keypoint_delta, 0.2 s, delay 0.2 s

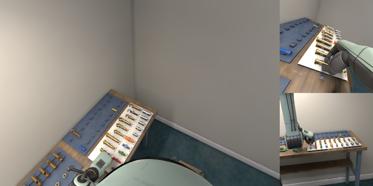R -225 872 213, -17 97 18, 59 -5 80, 5, tips 19 39 148, 21 74 150, 8 52 88, -14 48 79. Base. Camera 910, 0 76 65, 100 0 0

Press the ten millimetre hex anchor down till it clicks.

R468476508532506465533507475t500500500i499500500m500500501r500500501
